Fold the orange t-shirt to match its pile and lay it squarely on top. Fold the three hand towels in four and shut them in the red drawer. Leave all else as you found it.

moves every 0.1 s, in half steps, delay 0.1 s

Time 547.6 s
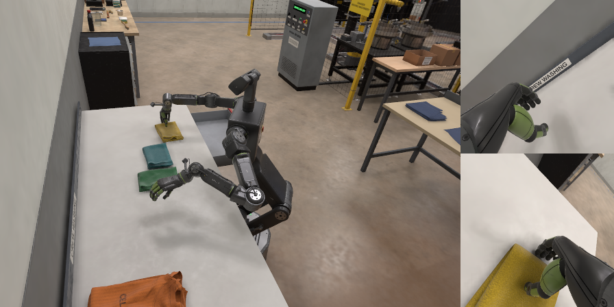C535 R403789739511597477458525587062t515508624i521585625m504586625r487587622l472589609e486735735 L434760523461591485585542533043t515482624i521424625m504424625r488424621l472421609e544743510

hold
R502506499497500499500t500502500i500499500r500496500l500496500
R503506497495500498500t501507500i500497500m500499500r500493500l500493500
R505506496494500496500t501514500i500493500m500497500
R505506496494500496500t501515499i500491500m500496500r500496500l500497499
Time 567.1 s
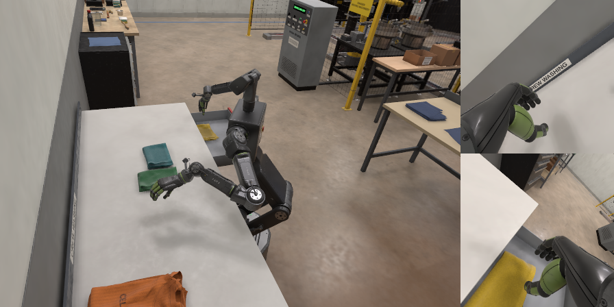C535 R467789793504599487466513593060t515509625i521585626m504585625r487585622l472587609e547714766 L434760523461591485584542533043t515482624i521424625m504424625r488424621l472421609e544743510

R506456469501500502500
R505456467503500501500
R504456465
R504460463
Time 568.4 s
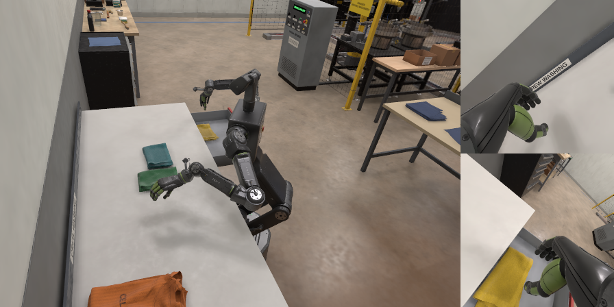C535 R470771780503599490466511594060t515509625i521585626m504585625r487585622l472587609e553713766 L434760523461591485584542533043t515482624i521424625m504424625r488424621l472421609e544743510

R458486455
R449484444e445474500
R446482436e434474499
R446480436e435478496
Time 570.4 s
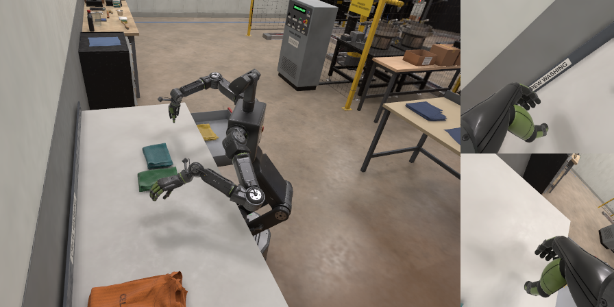C535 R423763713505599486466515593060t515509625i521585626m504585625r487585622l472587609e489702741 L434760523461591485585542533043t515482624i521424625m504424625r488424621l472421609e544743510

R460500430497500499500e454498440
R463502431496500500500t500499500
R464504433496500500500
R465508435496500500500i500501500m500501500r500501500l500501500
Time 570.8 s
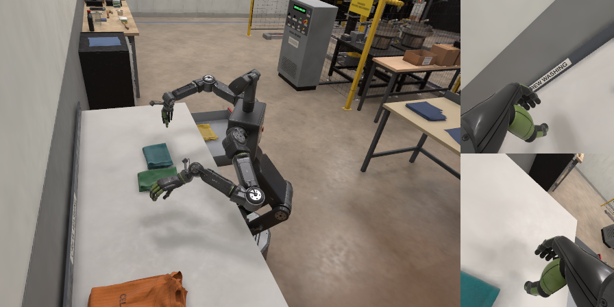C535 R413764695506598483466518592061t515509625i521585626m504585625r487585622l472587609e478702728 L434760523461591485585542533043t515482624i521424625m504424625r488424621l472421609e544743510

R467516434495500498500
R466524432493500499500t500499500i500501500m500501500
R468530431493500499500
R470532437496500500500e478522429
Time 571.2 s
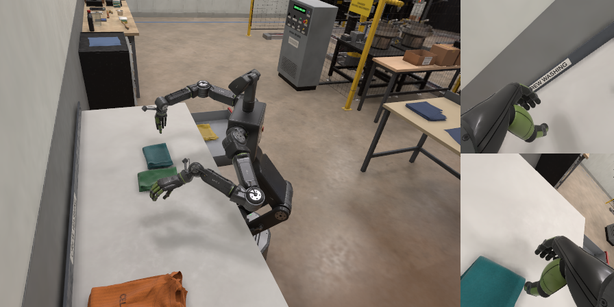C535 R405768680508597479467523592062t515508625i521585626m504586625r487586622l472588609e471707713 L434760523461591485585542533043t515482624i521424625m504424625r488424621l472421609e544743510

R477528447496500500500e483518437
R484518463
R495510483498500501500
hold
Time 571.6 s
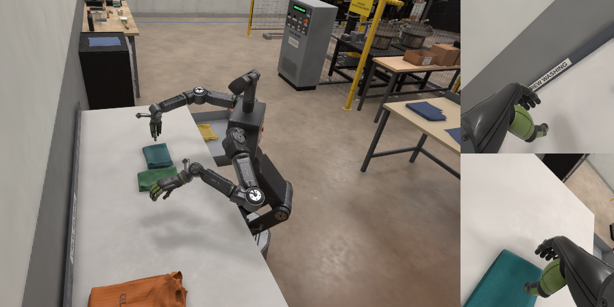C535 R400774668509597476467526591063t515508625i521586626m504586625r487586622l472588609e467711700 L434760523461591485585542533043t515482624i521424625m504424625r488424621l472421609e543743510

hold
R501498502
hold
R502502499
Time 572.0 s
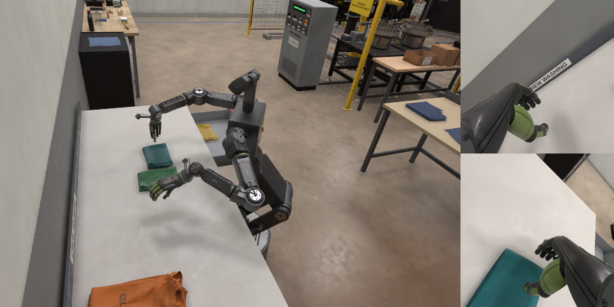C535 R399774668509597476467526591063t515508625i521586626m504586625r487586622l472588609e467712700 L434760523461591485585542533043t515482624i521424625m504424625r488424621l472421609e543743510

R500506500500498500500
R497514499
R497520499500496500500
R497526499500494500500e499524494 Le501500502
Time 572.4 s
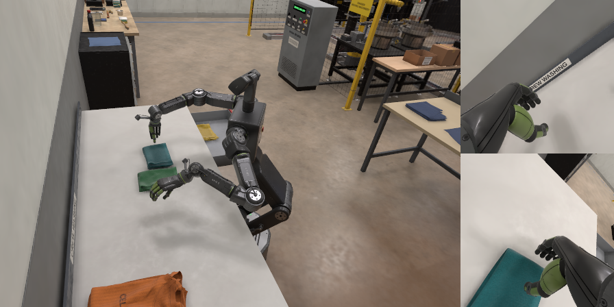C535 R399776667509597476466526590063t515508625i521586626m504586625r487586622l472588609e467713698 L434760523461591485585542533043t515482624i521424625m504424625r488424621l472421609e543743510

R497528499500494500500e503532497
R499528498e502534495
R502526499501498502500e500530496
R503526501e500526496
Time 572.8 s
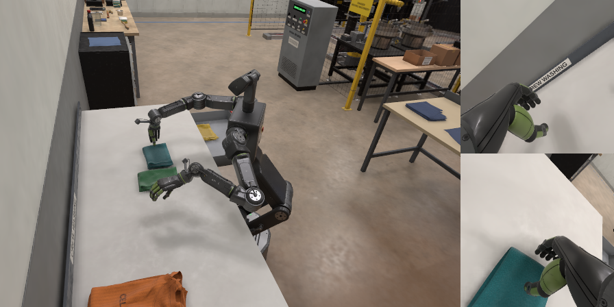C535 R398783667511597476463526589063t515508625i521586626m504586625r487586622l472588609e467719697 L434760523461591485585542533043t515482624i521424625m504424625r488424621l472421609e543744510

R502526504e503528497
R503526501e501530493
R503518501e503518497
R503510501e501506497
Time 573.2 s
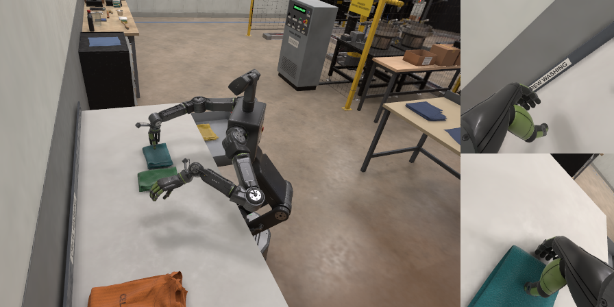C535 R398789667510597477462526589063t515508625i521586626m504586625r487586622l472588609e467725697 L434760523461591485585542533043t515482624i521424625m504424625r488424621l472421609e543743510

R503506501i500501500
Ri500502500
hold
hold
R504504498497500497500t500502500i500499500m500499500r500494500l500493500
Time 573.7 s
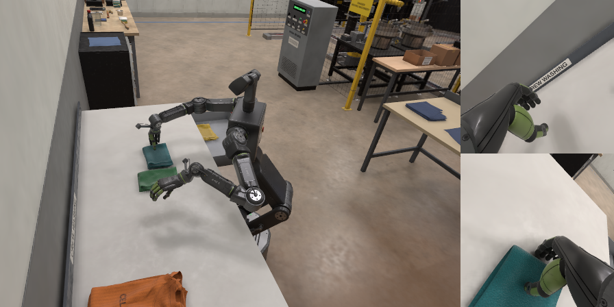C535 R398789667509597477462525589062t515508625i521585625m504586625r487586622l472588609e467725697 L434760523461591485584542533043t515482624i521424625m504424625r488424621l472421609e543743510

R504504498494500496500t500507500i500496500m500498500
R505506496492500497500t501514499i500492500m500496500
Rt501514499i500491500m500496500r500497500l500498500
R507504495494500496500t501517497i500489499m500493499r500495500l500496500
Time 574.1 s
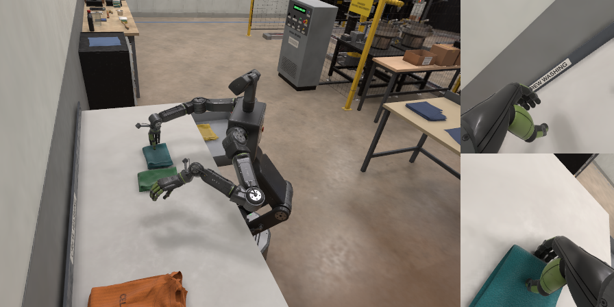C535 R398789666510596475463527589049t515517624i521580625m504583625r487580622l472581609e467726697 L434760523461591485585542533043t515482624i521424625m504424625r488424621l472421609e543743510

R507504495494500496500i500491499m500493500r500493500l500494500
R505502496495500498500t501514497i500489499m500491500r500492500l500493500
R504500498495500498500t500511498i500491499m500493500r500493500l500493500
R504500498495500498500t500510498i500492499m500493499r500494500l500494500
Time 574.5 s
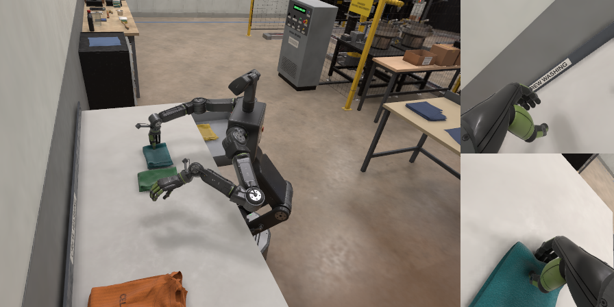C535 R398790665512595471463531588024t516531622i521568624m504573624r487572622l472574609e468726697 L434760523461591485585542533043t515482624i521424625m504424625r488424621l472421609e543743510

R504498498t500508498i500493499m500494499r500494500l500494500
R504498498496500500500m500495500r500495500l500495500
R504498498495500498500t500507498i500494499m500496500r500495500l501496500
R504500498t501509498i500493499m500496500l501497500
